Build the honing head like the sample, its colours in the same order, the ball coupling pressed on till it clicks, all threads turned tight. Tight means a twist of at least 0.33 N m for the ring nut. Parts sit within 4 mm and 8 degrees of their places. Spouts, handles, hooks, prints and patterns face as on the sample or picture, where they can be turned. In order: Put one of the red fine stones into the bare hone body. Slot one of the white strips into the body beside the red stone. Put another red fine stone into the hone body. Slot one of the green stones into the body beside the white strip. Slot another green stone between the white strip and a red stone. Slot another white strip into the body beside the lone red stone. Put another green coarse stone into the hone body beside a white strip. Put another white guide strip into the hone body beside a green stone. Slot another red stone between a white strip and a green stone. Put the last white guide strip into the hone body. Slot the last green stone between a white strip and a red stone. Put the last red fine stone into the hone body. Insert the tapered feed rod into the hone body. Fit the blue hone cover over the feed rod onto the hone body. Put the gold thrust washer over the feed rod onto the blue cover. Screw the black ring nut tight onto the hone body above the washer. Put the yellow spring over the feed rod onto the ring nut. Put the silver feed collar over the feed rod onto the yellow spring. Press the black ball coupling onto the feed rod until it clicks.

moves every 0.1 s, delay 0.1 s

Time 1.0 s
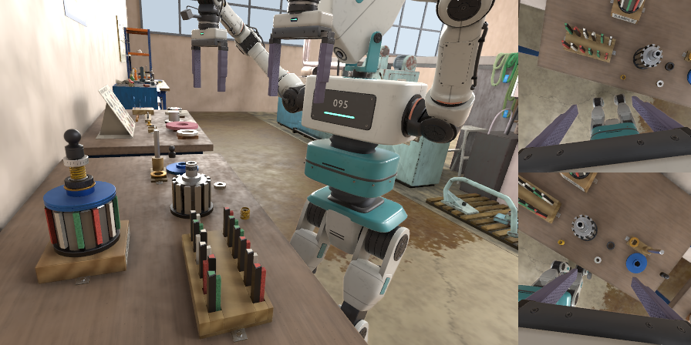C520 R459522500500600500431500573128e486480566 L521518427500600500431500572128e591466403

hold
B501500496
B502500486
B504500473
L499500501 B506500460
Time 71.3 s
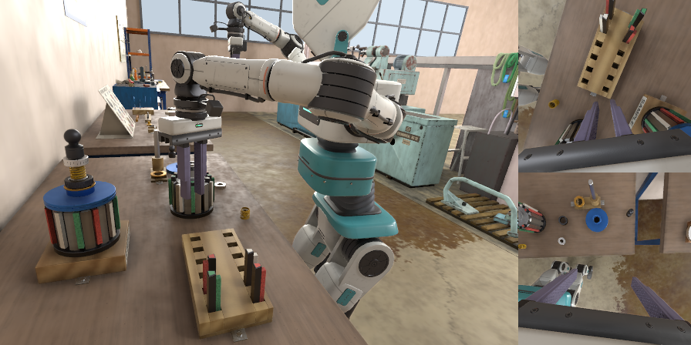C520 R474522565500600500484500599128e533480604 L469573397500600501431500428027e538510360

L524505444499520500500e537512482
L523505445500519499500e534512486
L521504449500517499500e529510490
L518504456499515500500
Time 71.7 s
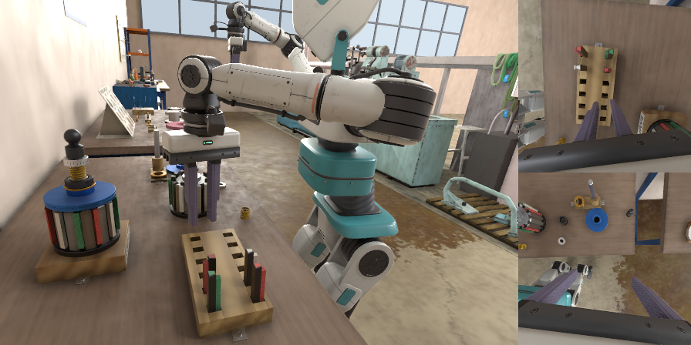C520 R474522565500600500484500599128e533480604 L478574375500600501414500448027e550514354

L514504468499512500500
L510506478499508500500
L504512488499504500500
L501517497500501500481
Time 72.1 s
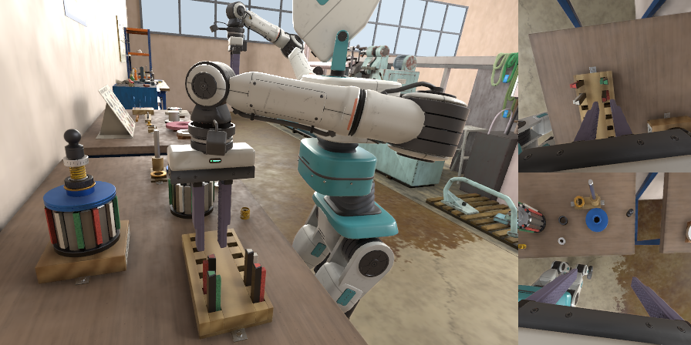C520 R474522565500600500484500599128e533480604 L485577360500600500406500465027e559518351

L500514500500500499500
L500507500
hold
hold
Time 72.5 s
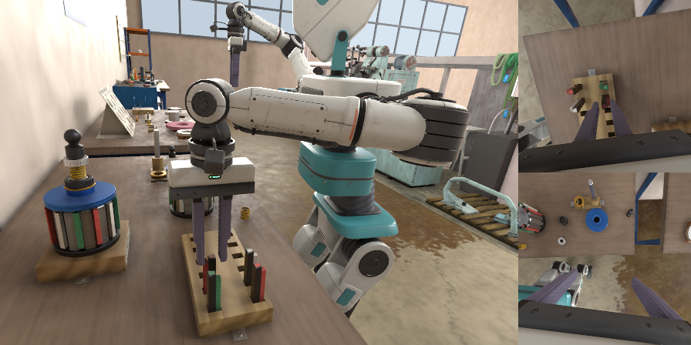C520 R474522565500600500484500599128e533480604 L485582359500600500406500466027e559519351

hold
hold
hold
hold
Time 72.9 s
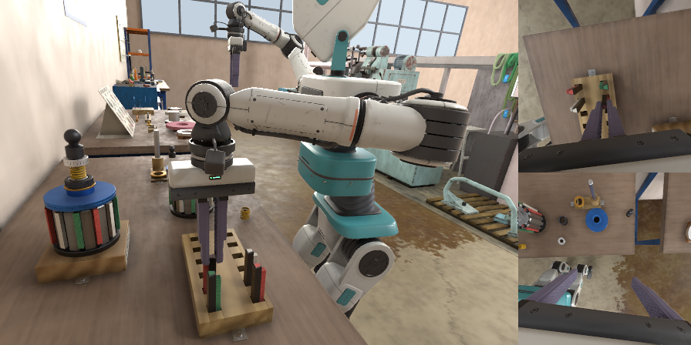C520 R474522565500600500484500599128e533480604 L485582359500600500406500466012e559519351

L500494500500500500495
L500486500
L499479500
L499476502
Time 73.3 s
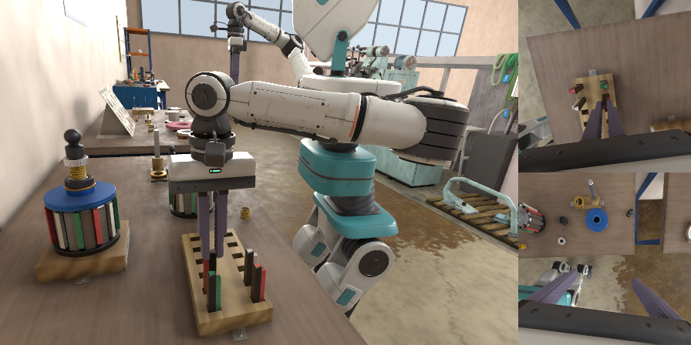C520 R474522565500600500484500599128e533480604 L485578359500600500406501466012e559519351

L495481510500499500500
L490486520500497500500
L484487533500495500500
L478487544500493500500e474486509
